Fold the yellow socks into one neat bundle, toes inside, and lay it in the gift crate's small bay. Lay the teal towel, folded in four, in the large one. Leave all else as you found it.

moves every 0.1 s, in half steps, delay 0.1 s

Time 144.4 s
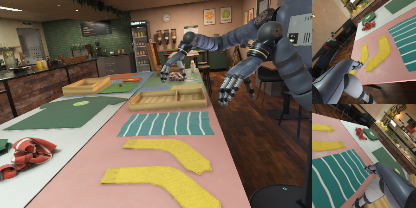C517 R520550523500600500403500476096t515488623i521606624m504606625r487607622l472604602e599514587 L562553416500600500597500524096t515512623i521394624m504394625r487393622l472396602e631568409

hold
B503500504
B510500513
B520500526
R494502494 L495504496 B530501539
L494504494 B539502552
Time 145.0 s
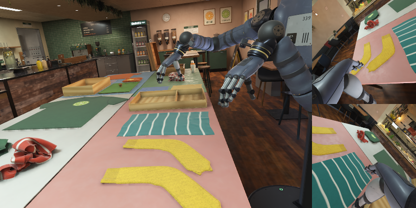C517 R513550515499600500404499471096t515488623i521606624m504606625r487607622l472604602e591514584 L560552410500600500596500529096t515512623i521394624m504394625r487393622l472396602e629568407

B546503561
R497502495 L499502494 B551503566
R500500496 B555504570
B558504574
B558504575
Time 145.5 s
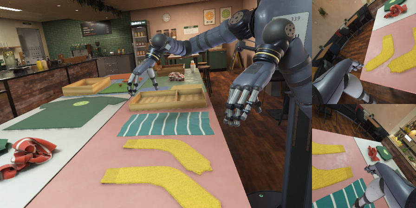C517 R481550464500600500414500448096t515488623i521606624m504606625r487607622l472604602e542515553 L553552374500600500586500552096t515512623i521394624m504394625r487393622l472396602e621568390

B557504573
B553504570
B549503562
B542503553
B534502544
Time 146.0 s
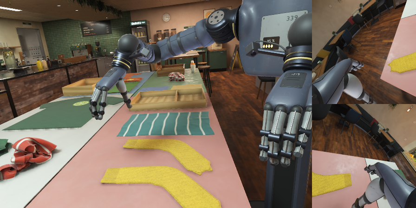C517 R461551405500600500431500428096t515488623i521606624m504606625r487607622l472604602e496515505 L553553336500600500569500572096t515512623i521394624m504394625r487393622l472396602e616568369

B525501532
L503496505 B516501518
R502496508 L501496506 B506501506
R501498509 L500496507 B500501492
B499501476
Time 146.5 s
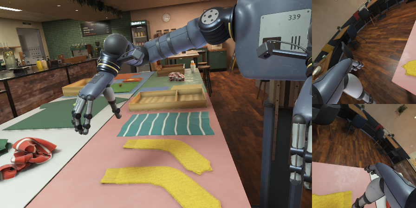C517 R457551385500600500436500423096t515488623i521606624m504606625r487607622l472604602e482515483 L555553324500600500563500577096t515512623i521394624m504394625r487393622l472396602e615568360

R500498504 B500501461
R498500501 L497502499 B500501447
R497502502 L496502500 B500501437
R500500504 B500501431
B500501431
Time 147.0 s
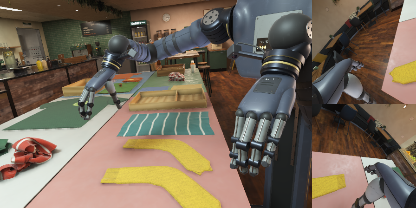C517 R452551415500600500424500436096t515488623i521606624m504606625r487607622l472604602e493514504 L537553337500600500576500564096t515512623i521394624m504394625r487393622l472396602e604568361

B500501436
B500501444
B501501456
L501500497 B501501471
R501500497 B501501487
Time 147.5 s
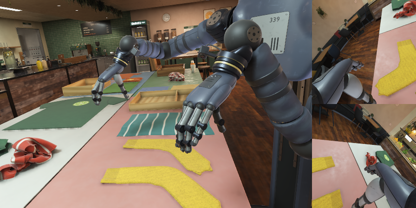C517 R453550448500600500412500453096t515488623i521606624m504606625r487607622l472604602e512514529 L519553355500600500588500547096t515512623i521394624m504394625r487393622l472396602e589568364

R500500496 L502500496
hold
hold
R500500500
hold
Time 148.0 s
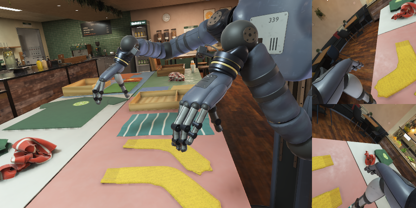C517 R453550450500600500411500454096t515488623i521606624m504606625r487607622l472604602e514514530 L518553355500600500589500546096t515512623i521394624m504394625r487393622l472396602e587568365

hold
hold
B500500500
R502500499499500498500
R506502494495502496500
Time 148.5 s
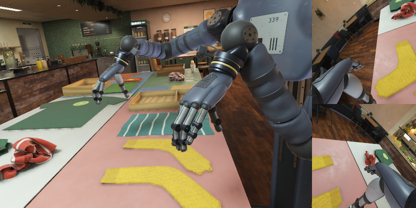C517 R453550449500600500411500454096t515488623i521606624m504606625r487607622l472604602e514514530 L518553355500600500589500546096t515512623i521394624m504394625r487393622l472396602e587568365

R510504485491502493500
R514504477486504488500e498496501
R520504472478506483500e498492501
R525504464473510479500e500498500
R533504457469512472500e499498498
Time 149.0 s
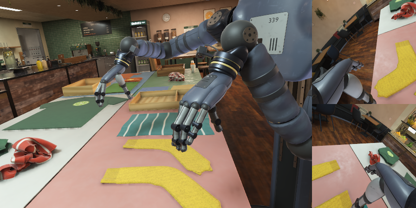C517 R457551444511598486410504457096t515488623i521606624m504606625r487607622l472604602e514514530 L518553355500600500589500546096t515512623i521394624m504394625r487393622l472396602e587568365

R537500452466514467500e497494499
R537494450463518462500e497496499
R538490447459522455500e497496499
R537482445458526449500e497496499
R535476446456530442500e497494499
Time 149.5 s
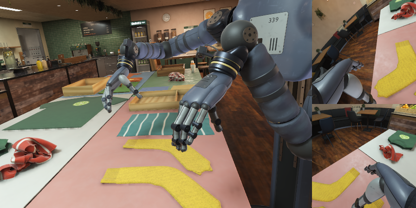C517 R468550429538578451408524468096t515488623i521606624m504606625r487607622l472604602e513513530 L518553355500600500589500546096t515512623i521394624m504394625r487393622l472396602e587568365

R531468447454534434500e497492499
R521462450454538427500e497494499
R508456455454542423500e497494499
R496456463455546417500e497494499
R483456471458548411500e497494499
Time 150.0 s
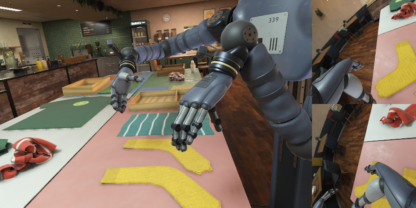C517 R474537414546518413431569478096t515488623i521606624m504606625r487607622l472604602e512512530 L518553355500600500589500546096t515512623i521394624m504394625r487393622l472396602e587568365

R471456478458550406500e497494499
R460454487457550405500e497492499
R451456497458552402500e498490501
R442464504457552400500e499490503
R440476513455552398500e502494503
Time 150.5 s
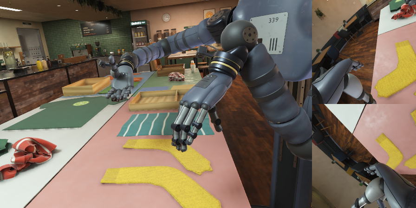C517 R461523409488462408495592462096t515488623i521606624m504606625r487607622l472604602e512510530 L518553355500600500589500546096t515512623i521394624m504394625r487393622l472396602e587568365

R439490523456552396500e501492502
R441506530458550395500e499486503
R447524536459550396500
R456538540462550397500
R468552540463550399500
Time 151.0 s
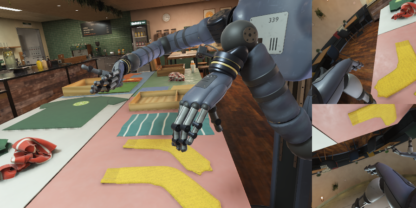C517 R442525419418481447540548422096t515488623i521606624m504606625r487607622l472604602e512507530 L518553355500600500589500546096t515512623i521394624m504394625r487393622l472396602e587568365

R481558542466552404500
R494566541468550407500
R505568539470550411500
R518570538474550413500e499486503
R528564535478548420500
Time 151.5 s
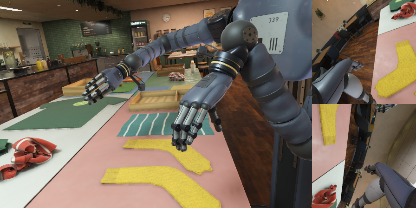C517 R440545431415551485513492401096t515488623i521606624m504606625r487607622l472604602e512505531 L518553355500600500589500546096t515512623i521394624m504394625r487393622l472396602e587568365

R535556531479546426500
R541554526482544431500
R544548523486540438500e501492502
R545540520489536443500e501490502
R543532516492534451500e502494503
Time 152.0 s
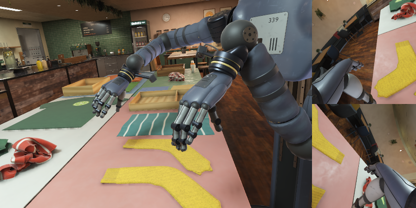C517 R452562439461592499463483409096t515488623i521606624m504606625r487607622l472604602e512503532 L518552355500600500589500546096t515512623i521394624m504394625r487393622l472396602e587568365

R539526514493530457500e499498498
R534520510495524464500e501496502
R528514509497520472500e500496500
R523510507498516478500e501498502
R516506504500510484500e501500502
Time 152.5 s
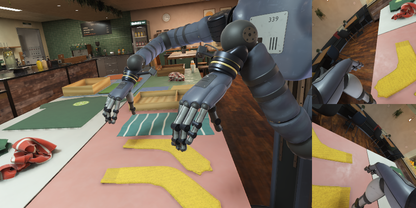C517 R462568443495600500438497421096t515488623i521606624m504606625r487607622l472604602e513501532 L518553355500600500589500546096t515512623i521394624m504394625r487393622l472396602e587568365

R508504502e499500498
R503502501501502497500e499500498
Re500500500
hold
hold
R500502500t500505501i500496501m500495500r500495500l500497502 L501506509500510500500t500495501i500504501m500505500r500505500l500503502e506506483
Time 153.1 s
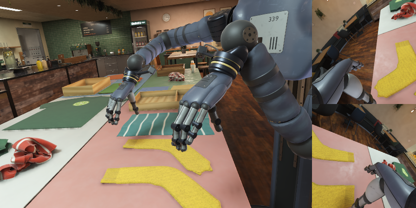C517 R464569443500600500435500424096t515488623i521606624m504606625r487607622l472604602e513501532 L518553355500600500589500546096t515512623i521394624m504394625r487393622l472396602e587568365

R500504500t500512501i500488501m500488500r500488500l500491505 L502512520500524500500t500489501i500512501m500512500r500512500l500509505e516506465
R502506499i500487501m500488500r500488500 L504518526500534500500t500489501i500513501m500512500r500512500e526504450
R502508499t500513500i500488500m500488500r500488500l501491504 L505522532500542500500t500487500i500512500m500512500r500512500l501509504e533500438
R502510499t500512500i500489500m500488500r500488500l501490503 L505526536500548500500t500488500i500511500m500512500r500512500l501510503e534498433
R501510502t500513500i500489500m500488500r500488500l501490502 L506526538503552501500t500488500i500511500m500512500r500512500l501510502e532492429
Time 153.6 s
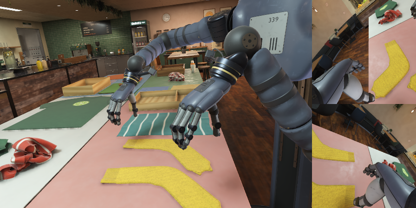C517 R464570443500600500435500424077t515501624i521592626m504593625r488593622l472595607e513502532 L519556361500600499597500524077t515499624i521408626m504407625r488406622l472405607e592569354

R499510503t500513500i500489500m500488500r500488500l500488501 L505526539503554501500t500487500i500511500m500512500r500512500l500512501e530484429
R499510503t500504500i500499500m500499500r500495500l500495500 L505526539502556499500t500496500i500501500m500501500r500505500l500505500e524484443
R500510500t501516498i500493499m500496499r500495500l500495500 L505526536502556499500t501483498i500507499m500504499r500505500l500505500e517490466
R502510499t500502500i500496500m500495500r500496500l500496500 L505524536501554502500t500498500i500504500m500505500r500504500l500504500
R503510501t500502500m500495500r500497500 L504524537501554502500t500498500m500505500
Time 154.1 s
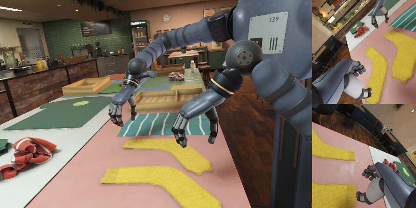C517 R464573443500600500435500424049t515517624i521580625m504581625r488579622l473581609e513503532 L521564371501600500597499474049t515484624i521420625m504419625r488421622l473419609e599565339

R501510502t500501500i500498500m500499500 L504524537502554499500t500498500i500502500m500501500
R500510500t500498500i500499500m500499500 L505526536502554499500t500501500i500501500m500501500
R500510500 L505526536501554502500
R501512502 L505530539501554502500
R501516502 L505534544500552500500
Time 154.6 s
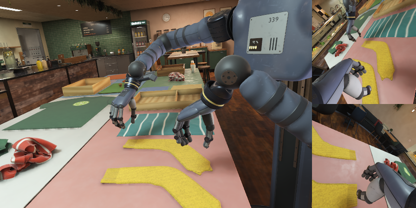C517 R464576444500600500435500424041t515519624i521575625m504576625r488576622l473578609e512504532 L522570381500600500571500430040t515480624i521425625m504424625r488424622l473422609e598564336

R501528502 L505544548500552500500
R501538502 L506556550502552499500e484504519
R501550502 L506564550502542499500
R501556502e490514487 L506566545500528500500
R503552501 L505558532501516502500
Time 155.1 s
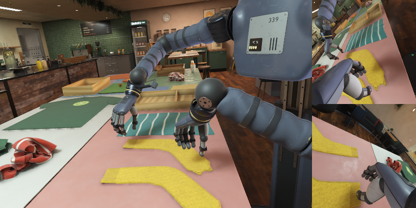C517 R465584444500600500435500424042t515518624i521575625m504576625r488576622l473578609e512506530 L523584394501600500532500405041t515481624i521425625m504424625r488424622l473422609e594564339

R500540500 L503544521501506502500
R502524499 L502524511
hold
hold
hold
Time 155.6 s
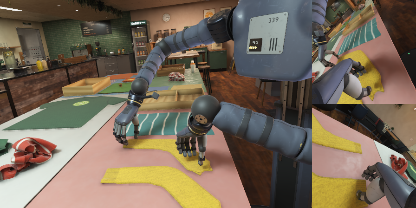C517 R465594444500600500435500424042t515518624i521575625m504576625r488576622l473578609e510509528 L524593399500600500525500403041t515481624i521425625m504424625r488424622l473422609e595566342

L502500499
hold
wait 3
R499502503 L500502500
R498506504 L499506503
R499510505 L499510503
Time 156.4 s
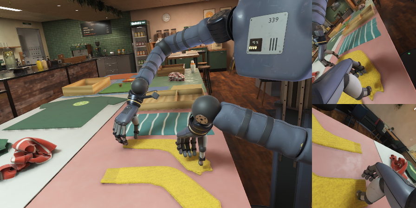C517 R465594444500600500435500424042t515518624i521575625m504576625r488576622l473578609e510509528 L524594399500600500525500403041t515481624i521425625m504424625r488424622l473422609e595566342

R499510505 L498510504
R499510503 L499510503
R500512500 L501510502
R500512500 L500512500499500498500
R500510500 L500512500
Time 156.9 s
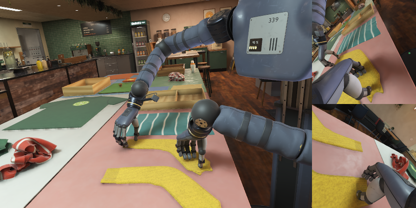C517 R464597445500600500435500424042t515518624i521575625m504576625r488576622l473578609e510510528 L524597400500600500525500403041t515481624i521425625m504424625r488424622l473422609e596566343

R502510499 L500510500
R500512500 L500510500
R500512500 L500512500
R500500500 L500500500i500499500
Rt500501501
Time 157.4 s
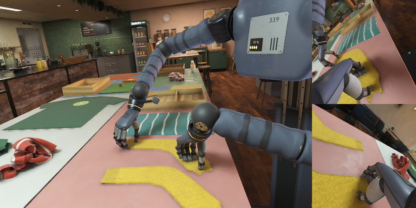C517 R465598445500600500435500424042t515518624i521575625m504575625r488576622l473578609e510511527 L524598400500600500525500403041t515481624i521426625m504425625r488424622l473422609e596566343

L499500498
hold
hold
hold
R500504500 L498504501
R500508500t500500499 L498508501499500503500
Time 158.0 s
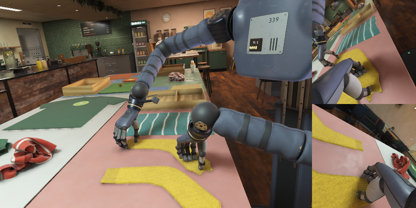C517 R464598445500600500435500424042t515518625i521575625m504575625r488576622l473578609e510511527 L524598400501600500525500403042t515482624i521425625m504425625r488424622l473422609e596566343

hold
Rm500501501
R500508500 Lm500499501
R500508500500500500500t500501500
hold
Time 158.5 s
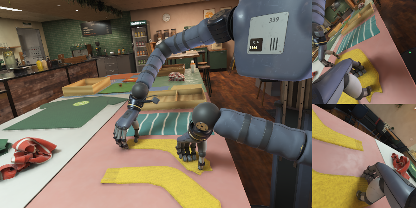C517 R464598445500600500435500424042t515517624i521575625m504575625r488576622l473578609e510511527 L524598400499600500525500403041t515482624i521425625m504425625r488424622l473422609e596566343

Li500498501
Rt500504500i500496500m500496500r500496500l500496500 Lt500496500i500503500m500503500r500504500l500504500
Rt500505500i500495500m500495500r500495500l500495500 L499508498i500504500m500505500r500505500l500505500
R501508502i500495500r500495500 L499508498499500498500t500496500i500505500r500505500
Ri500495500m500496500r500495500l500495500 Lt500496500i500505500m500505500r500505500l500505500
Rt500504500i500495500m500496500r500495500l500495500 Lt500496500i500505500m500505500r500505500l500505500
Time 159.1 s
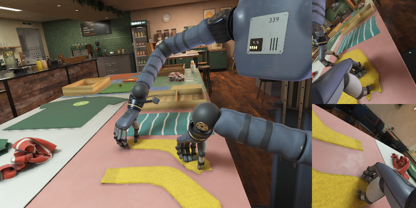C517 R465598445499600500435500424036t515519624i521570625m504570625r488572622l473573609e510512527 L524598400499600500525501403035t515479624i521428625m504429625r488429622l473427609e596567343

Ri500495500m500496500r500495500l500495500 Lt500496500i500505500r500505500l500505500
Rt500504500i500495500m500496500r500495500l500495500 Lt500496500i500505500m500505500r500505500l500505500
Rt500505500i500495500m500496500r500495500l500495500 Lt500496500i500505500m500505500r500505500l500505500
R500506500i500494500m500496501r500495500l500495500 Lt500496500i500505500r500505500l500505500
Rt500506500i500494500m500496501r500495500l500495500 Lt500496500i500505500m500505500r500505500l500505500
